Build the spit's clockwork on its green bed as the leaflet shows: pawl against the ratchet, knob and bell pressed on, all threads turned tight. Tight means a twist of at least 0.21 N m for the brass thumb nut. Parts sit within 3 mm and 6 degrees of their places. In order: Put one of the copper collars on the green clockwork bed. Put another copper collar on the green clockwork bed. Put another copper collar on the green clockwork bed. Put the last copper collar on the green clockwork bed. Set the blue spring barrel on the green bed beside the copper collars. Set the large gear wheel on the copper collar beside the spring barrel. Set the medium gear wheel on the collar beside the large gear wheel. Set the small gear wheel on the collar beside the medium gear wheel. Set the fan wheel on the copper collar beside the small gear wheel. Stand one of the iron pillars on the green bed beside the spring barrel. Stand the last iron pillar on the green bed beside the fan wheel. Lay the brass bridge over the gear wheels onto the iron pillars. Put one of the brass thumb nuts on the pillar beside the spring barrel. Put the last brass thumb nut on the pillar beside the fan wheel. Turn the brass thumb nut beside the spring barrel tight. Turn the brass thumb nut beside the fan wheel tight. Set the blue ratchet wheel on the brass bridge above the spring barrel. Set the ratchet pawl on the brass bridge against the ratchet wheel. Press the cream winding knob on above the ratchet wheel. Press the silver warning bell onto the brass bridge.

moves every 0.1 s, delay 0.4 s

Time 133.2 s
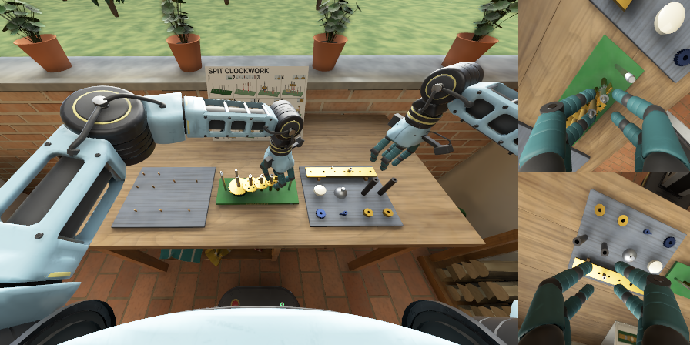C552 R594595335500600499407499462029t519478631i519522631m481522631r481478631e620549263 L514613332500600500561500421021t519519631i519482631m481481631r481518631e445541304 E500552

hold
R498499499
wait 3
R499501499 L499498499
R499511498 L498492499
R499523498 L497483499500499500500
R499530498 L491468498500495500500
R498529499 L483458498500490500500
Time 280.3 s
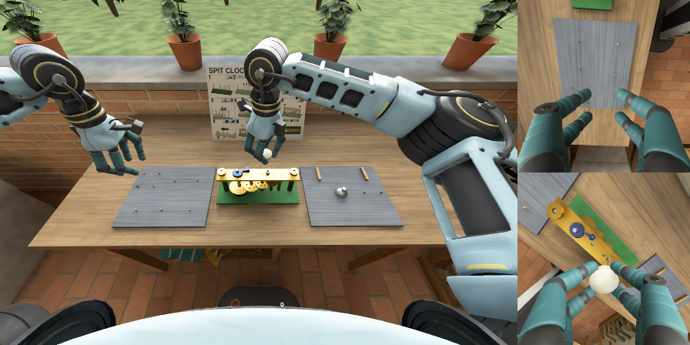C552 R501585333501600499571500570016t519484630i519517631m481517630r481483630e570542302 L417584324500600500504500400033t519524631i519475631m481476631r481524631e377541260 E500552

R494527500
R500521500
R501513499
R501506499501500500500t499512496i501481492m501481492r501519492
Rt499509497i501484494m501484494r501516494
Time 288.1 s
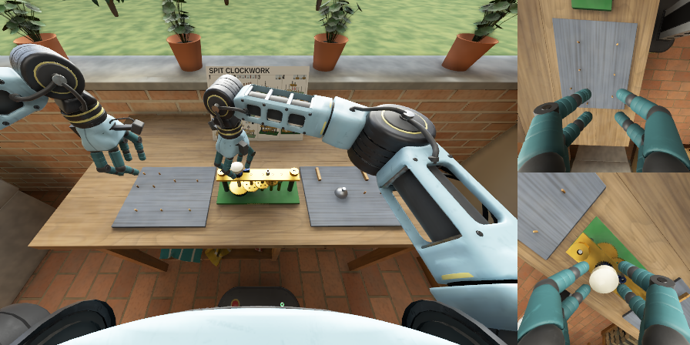C552 R483600334500600500571500571038t519473631i519527632m481527631r481472631e553548303 L417584324500600500504500400033t519524631i519475631m481476631r481524631e377541260 E500552

R526483496500503500500i500496499m500497499r500503499
R540493496500505500500t500507498i500488497m500489497r500511497
R554500495500507500500t500503499i500494499m500495499r500506499
R563504494499508500500t500508498i500489497m500489497r500512497
R568505493499508500500t500498501i500505501m500504501r500496501
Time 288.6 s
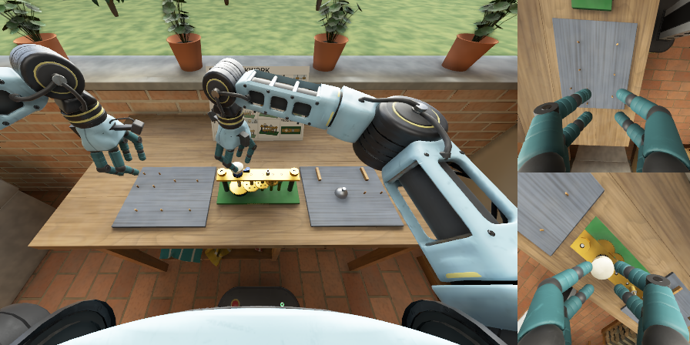C552 R485592334500600500571500570027t519478631i519521631m481522631r481478631e555545303 L417584324500600500504500400033t519524631i519475631m481476631r481524631e377541260 E500552

R569505493499508500500
R569505493499508499500m500506502
R569506493499508499500r500496501
R569506493499508499500
R570506493499508499500e550502468
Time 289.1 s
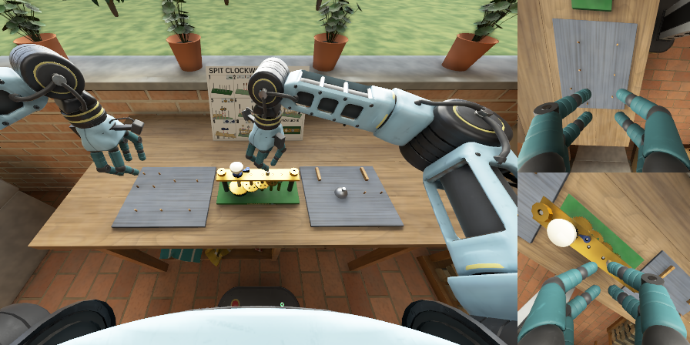C552 R508592332499600501578500563015t519483630i519514630m481515629r481486630e575545301 L417584324500600500504500400033t519524631i519475631m481476631r481524631e377541260 E500552

R570506493499508499500
R569506493499508499500
R569506493499508500500
R569506493499509500500
R568509494500509499500
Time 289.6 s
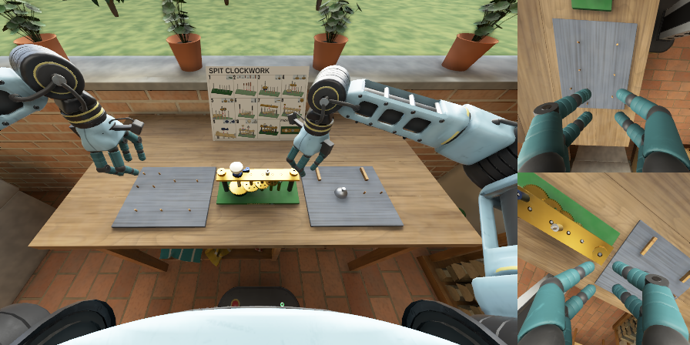C552 R536595330500600501585500553023t519480631i519519631m481520631r481480631e599547290 L417584324500600500504500400033t519524631i519475631m481476631r481524631e377541260 E500552

R564515494500508499500
R552531495500506499500
R538546495
R523553497500503499500
R511551498
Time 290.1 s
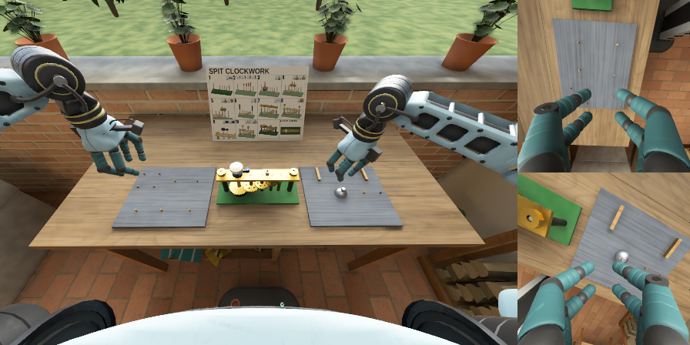C552 R564598327499600500590500543023t519480631i519520631m481520631r481480631e615549273 L417585324500600500504500400033t519524631i519475631m481476631r481524631e376541260 E500552

R504539498
R500525498
R500512499
hold
hold
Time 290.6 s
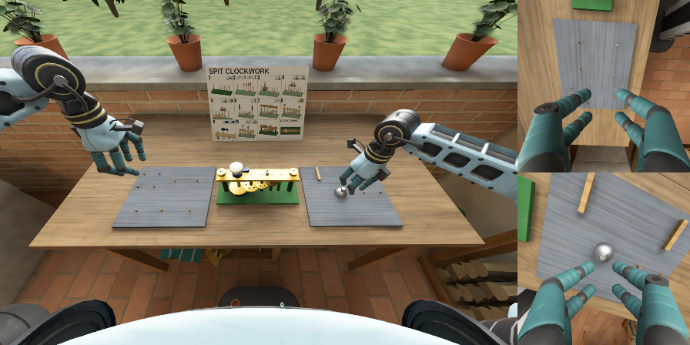C552 R576616326500600500593500538023t519480631i519520631m481520631r481480631e620554264 L417585324500600500504500400033t519524631i519475631m481476631r481524631e376541260 E500552

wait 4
R499499499
hold
hold
R499500499
hold
hold
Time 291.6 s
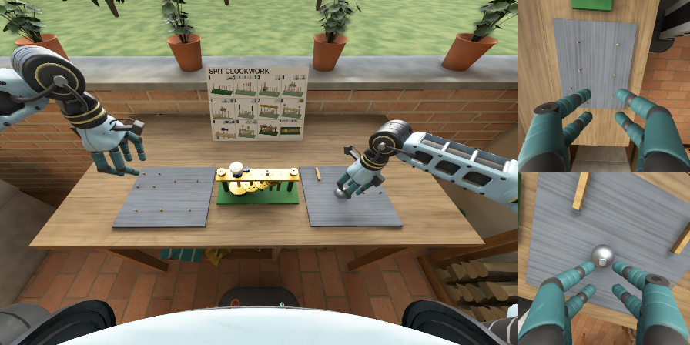C552 R576621326500600500593500538023t519480631i519520631m481520631r481480631e620556264 L417585324500600500504500400033t519524631i519475631m481476631r481524631e376541260 E500552

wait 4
R500503499
R500507499
R500510499
R501511499
R500509499
R500506499
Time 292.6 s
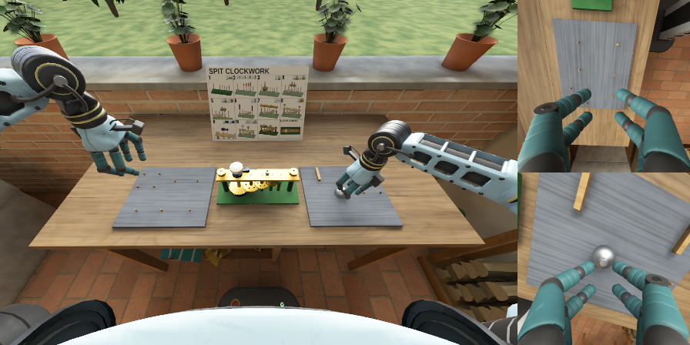C552 R576621326500600500593500538023t519480631i519520631m481520631r481480631e620556264 L417585324500600500504500400033t519524631i519475631m481476631r481524631e376541260 E500552

R500503499
hold
hold
Rt500505500i500496500m500496500r500505500
hold
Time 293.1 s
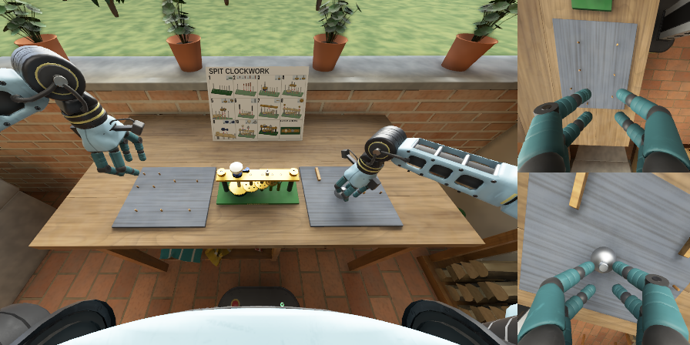C552 R576625326500600500593500538023t519480631i519520631m481520631r481480631e620557265 L417585324500600500504500400033t519524631i519475631m481476631r481524631e376541260 E500552

Rt500505500i500496500m500496500
Rt500505500i500496500m500496500r500505500
Rt500505500i500496500m500496500r500505500
Rt500501500i500496500m500496500
Rt500499500i500501500m500496500r500505500
Ri500501500m500496500r500505500
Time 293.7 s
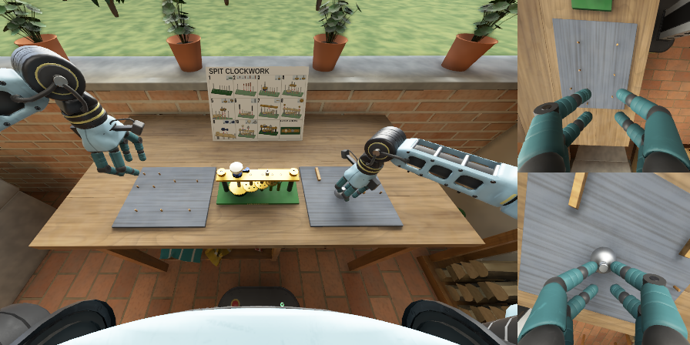C552 R576626326500600500593500538016t519484631i519517631m481517631r481484631e620557265 L417585324500600500504500400033t519524631i519475631m481476631r481524631e376541260 E500552

Rm500496500
Rm500496500r500505500
Rm500496500
Rm500496500
Rt500504499i500495498m500496498r500504498
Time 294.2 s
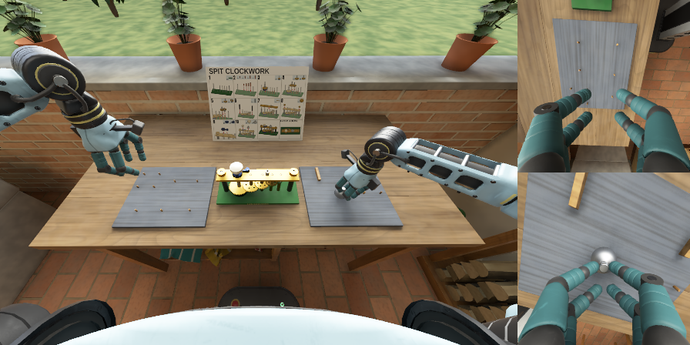C552 R576626326500600500593500538013t519486631i519515631m481511631r481491631e620557265 L417585324500600500504500400033t519524631i519475631m481476631r481524631e376541260 E500552

Rt500509496i500487495m500489494r500511494
Rt500501500i500495500m500497500r500502500
Rt500503498i500495498m500493497r500507497
Rt500508497i500488495m500486494r500513494
Rt500513494i500482491m500480489r500520489
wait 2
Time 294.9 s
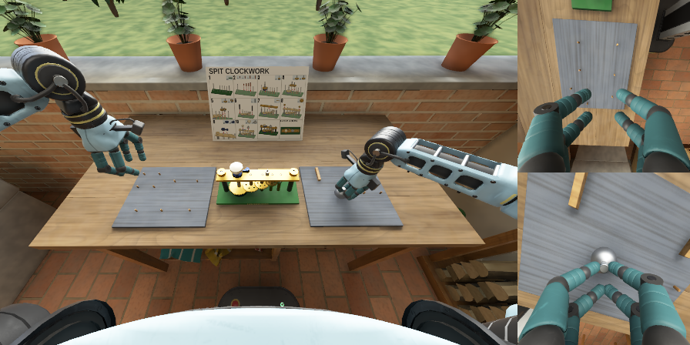C552 R576626326500600500593500538009t519488631i519513631m481507631r481495631e620557265 L417585324500600500504500400033t519524631i519475631m481476631r481524631e376541260 E500552

R500493499
R499485499e499493503
R493469500
R484456500
R473447501
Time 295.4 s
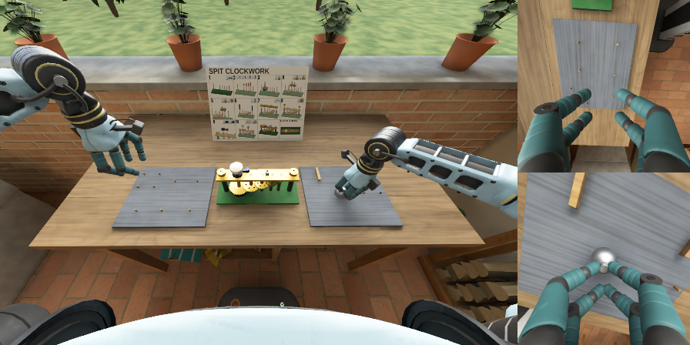C552 R576626326500600500593500538008t519489630i519512630m481506631r481495631e620557265 L417585324500600500504500400033t519524631i519475631m481476631r481524631e376541260 E500552

R462447501
R452452501
R444460501
R439469502
R436476502e465489540
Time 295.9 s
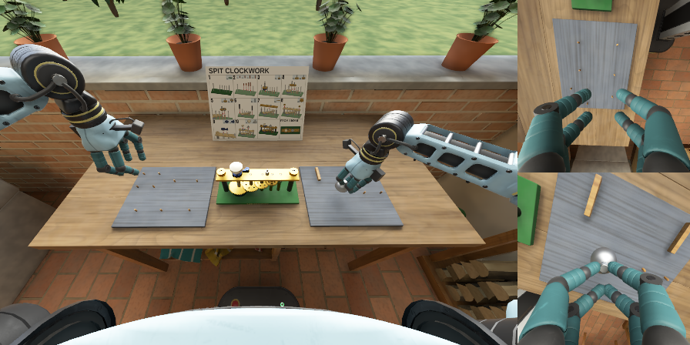C552 R572613327500600501593500538008t519489630i519512630m481506631r481495631e619553266 L417584324500600500504500400033t519524631i519475631m481476631r481524631e376541260 E500552

R434480502e458488541
R434481501
R434481501
R434482501
R437483501
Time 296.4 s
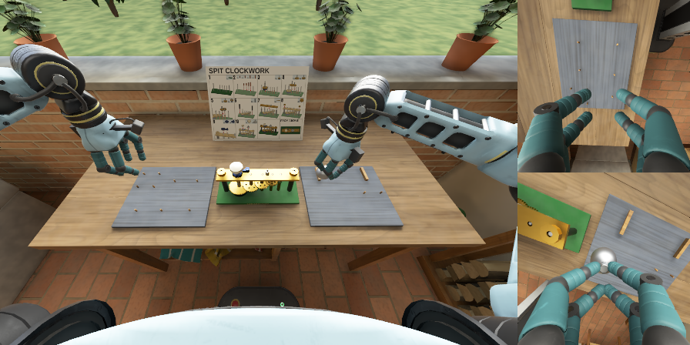C552 R552598328501600500593499538008t519489630i519512630m481506631r481495631e609549281 L417584324500600500504500400033t519524631i519475631m481476631r481524631e377541260 E500552

R442486501
R455494501
R468503500
R483510500
R494512499
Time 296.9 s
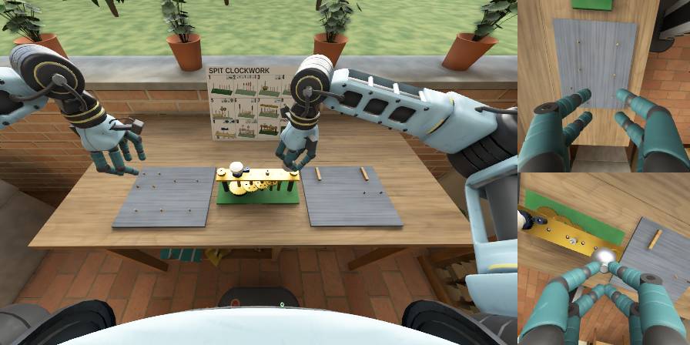C552 R522590329501600500593499538008t519489630i519512630m481506631r481495631e590544295 L417584324500600500504500400033t519524631i519475631m481476631r481524631e377541260 E500552

R500510499
R501506499t500511496i500482491
hold
hold
hold
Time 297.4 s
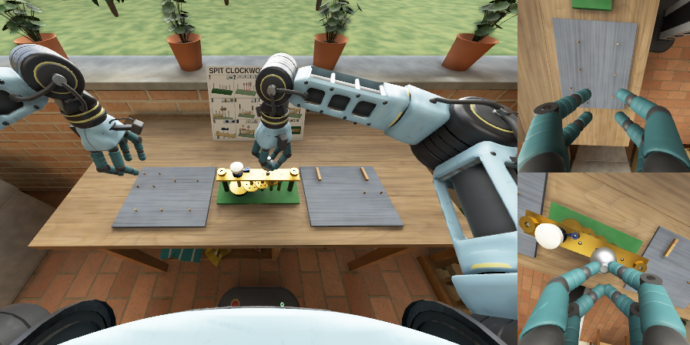C552 R509590330501600500593499538008t519489630i519512630m481506631r481495631e579544300 L417584324500600500504500400033t519524631i519475631m481476631r481524631e377541260 E500552

hold
hold
hold
R502500499
hold
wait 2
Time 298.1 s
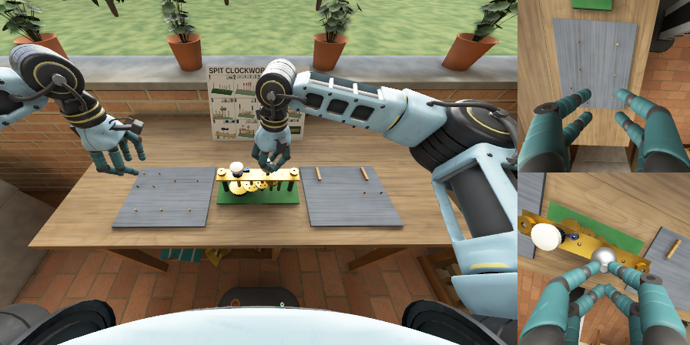C552 R509592330500600500593500538008t519488630i519512630m481506631r481495631e579545300 L417584324500600500504500400033t519524631i519475631m481476631r481524631e377541260 E500552

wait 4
R502501499
R502504499
R502508498
R501509498
R501509498
R501506499
hold
R501501499
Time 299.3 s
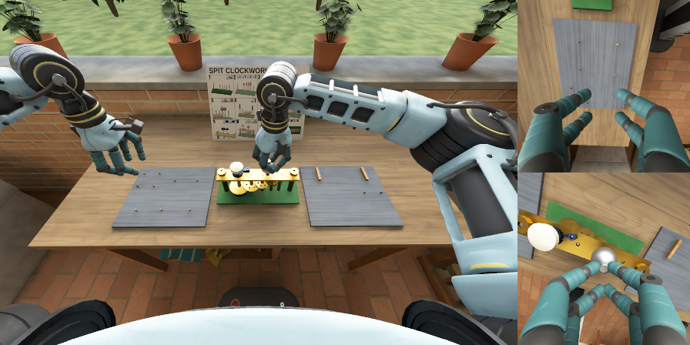C552 R509594330500600500593500538008t519488630i519512630m481506631r481495631e579545300 L417584324500600500504500400033t519524631i519475631m481476631r481524631e377541260 E500552

hold
hold
hold
R501501499t500517492i500474485m500474483r500527482
R501503499t500520490i500469481m500469479r500531478
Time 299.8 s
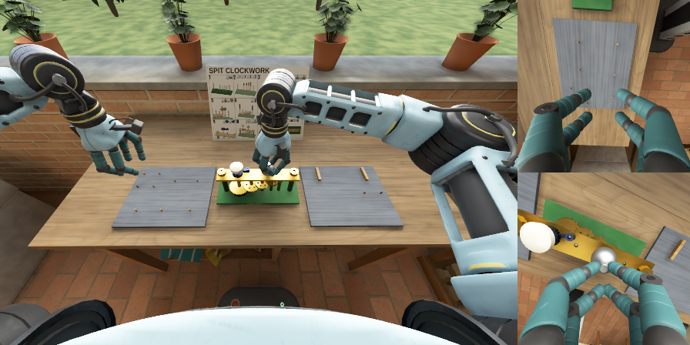C552 R509596330500600500593500538008t519488630i519512630m481506631r481495631e579547300 L417584324500600500504500400033t519524631i519475631m481476631r481524631e377541260 E500552

R501505499t500520489i500469480m500469478r500532477
R501506499
R501505499m500469478
R501504499
R501505499
R501507499
R501509499
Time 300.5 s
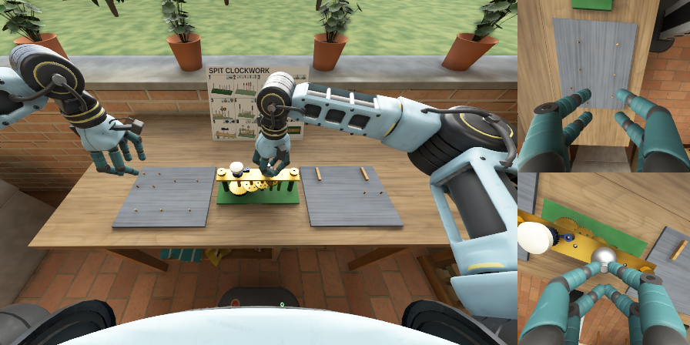C552 R509597330500600500593500538006t519489630i519512630m481505631r481496631e580547300 L417584324500600500504500400033t519524631i519475631m481476631r481524631e377541260 E500552

R501511499
R501512499
hold
hold
R502507499
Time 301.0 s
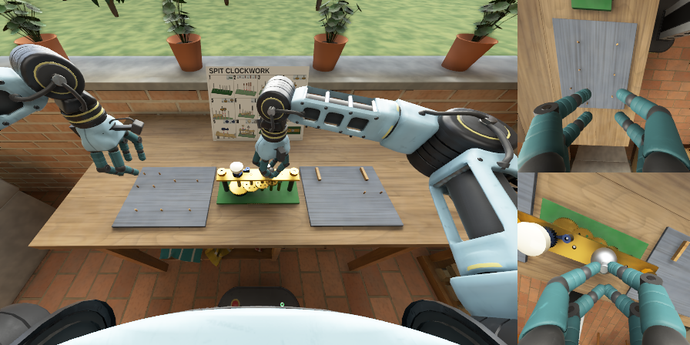C552 R509599330500600501593500538006t519489630i519512630m481505631r481496631e580548300 L417584324500600500504500400033t519524631i519475631m481476631r481524631e377541260 E500552

R502503499
R502499499
R501496499
R501495499
R501494498t500520490i500470482
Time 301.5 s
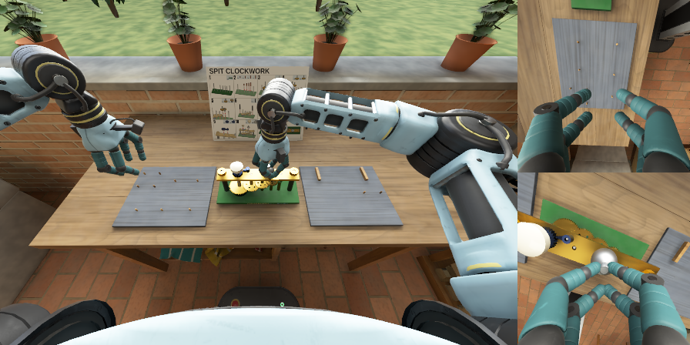C552 R509600331499600502593500538006t519489629i519512629m481505631r481496631e580548301 L417584325500600500504500400033t519524631i519475631m481476631r481524631e377541261 E500552

hold
hold
hold
R501497499
R501499499t500516492i500476487m500475484r500525484
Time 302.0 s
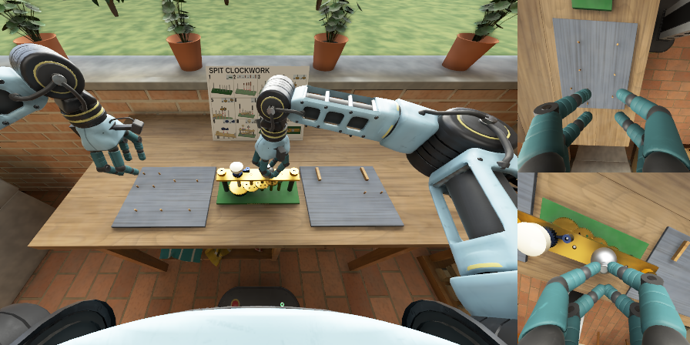C552 R509599330500600500592500538007t519489629i519512629m481505631r481496631e579548300 L417584324500600500504500400033t519524631i519475631m481476631r481524631e377541260 E500552

Rt500505498i500491497m500491496r500509496
Rt500499500i500501500m500501500r500499500
Rt500497500i500503500m500503500r500497500
Rt500495500i500505500m500505500r500495500
Rt500491501i500509500m500512500r500487500
Ri500507501
Rt500497501i500502501
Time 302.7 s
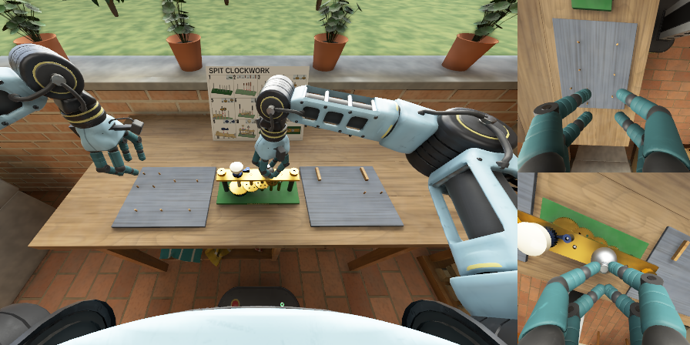C552 R509599330500600500593500538009t519488630i519513630m481507631r481495631e579548300 L417584324500600500504500400033t519524631i519475631m481476631r481524631e377541260 E500552

hold
Rr500498500
hold
hold
R505488498
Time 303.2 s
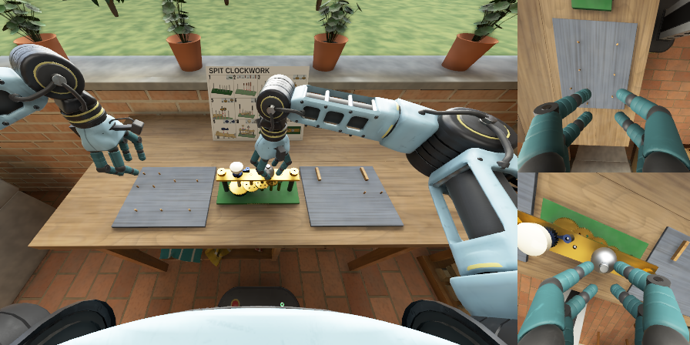C552 R509599330500600500593500538026t519479631i519521631m481518631r481482631e579548300 L417584324500600500504500400033t519524631i519475631m481476631r481524631e377541260 E500552

R511476497
R525473495
R539477493
R553482491
R562484490e548494474
R565484489
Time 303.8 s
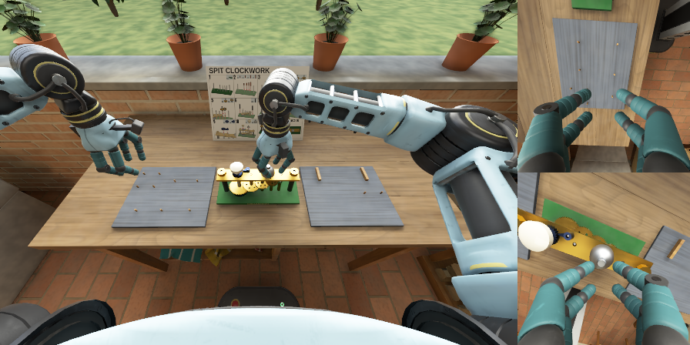C552 R511594330500600500593500538023t519480631i519520631m481520631r481480631e581547299 L417584324500600500504500400033t519524631i519475631m481476631r481524631e377541260 E500552

R562485489
R550488490
R536492493
R521495496
hold
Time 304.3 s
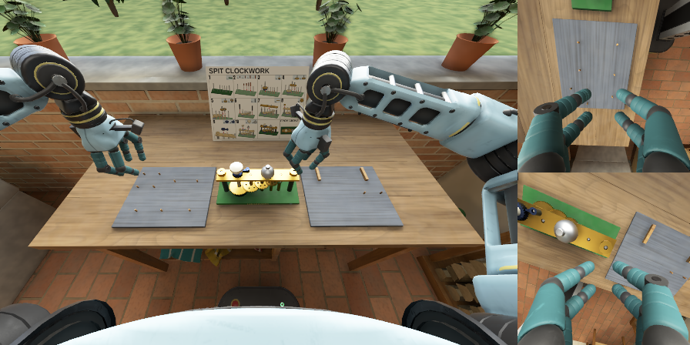C552 R533587326499600501593500538023t519480631i519520631m481520631r481480631e597544291 L417584324500600500504500400033t519524631i519475631m481476631r481524631e377541260 E500552

hold
hold
hold
hold
hold
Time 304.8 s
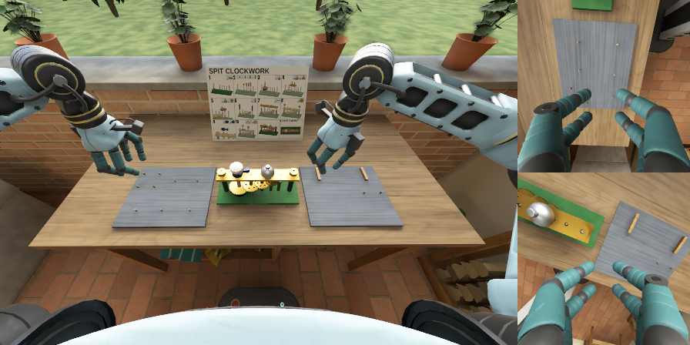C552 R544585324500600501593500538023t519480631i519520631m481520631r481480631e607544283 L417584324500600500504500400033t519524631i519475631m481476631r481524631e377541260 E500552

hold
hold
hold
hold
hold
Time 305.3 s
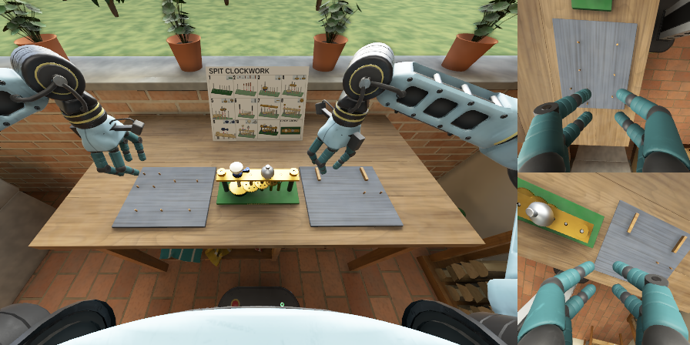C552 R544584324500600500593500538023t519480631i519520631m481520631r481480631e607544283 L417584324500600500504500400033t519524631i519475631m481476631r481524631e377541260 E500552

hold
hold
hold
hold
hold
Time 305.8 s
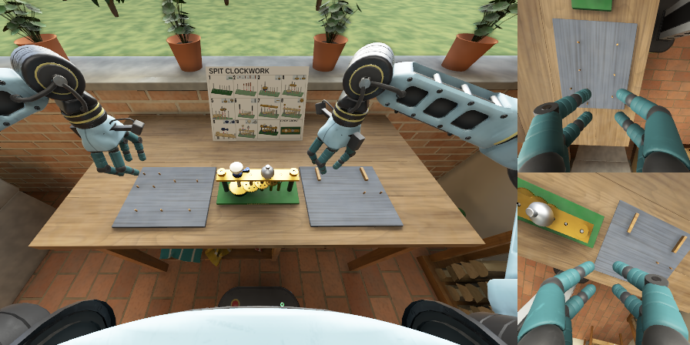C552 R544584324500600500593500538023t519480631i519520631m481520631r481480631e607544283 L417584324500600500504500400033t519524631i519475631m481476631r481524631e377541260 E500552

done
